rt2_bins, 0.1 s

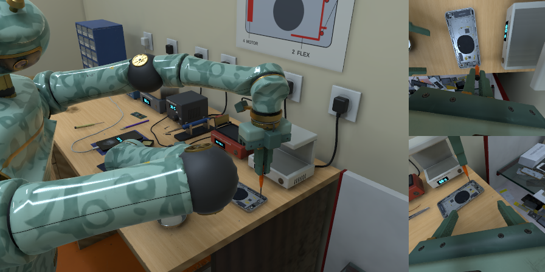R 523 -29 51, 81 -6 -58, -7 -100 0, 90. L 661 -26 94, 0 0 -100, 100 7 0, 10. Base. Camera 346 -630 529, 24 85 -46, 96 -28 -2

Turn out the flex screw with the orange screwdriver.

0 128 128 128 128 128 128 46 128 128 128 129 128 86 255 128 128 128
